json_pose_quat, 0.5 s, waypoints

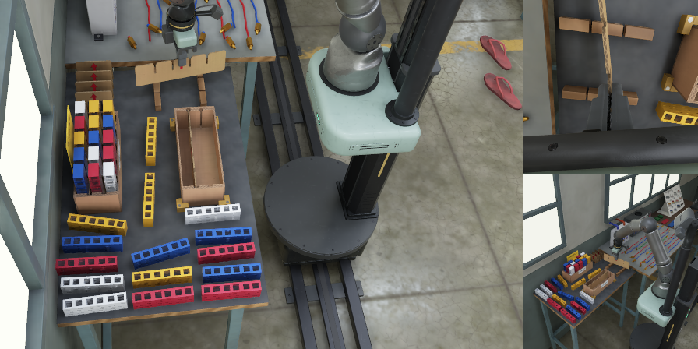R 490 -24 947, 1 1 -100, -21 98 0, 2. Base. Camera 560 1130 2093, -16 -56 -81, -98 15 9
{"arm": {"position": [0.490, -0.024, 0.947], "rotation": [0.005, -0.104, 0.995, 0.003], "gripper": 0.002}, "base": [0.000, 0.000, 0.000]}

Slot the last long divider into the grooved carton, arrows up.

{"arm": {"position": [0.474, 0.074, 0.975], "rotation": [0.013, -0.377, 0.926, 0.013], "gripper": 0.000}}
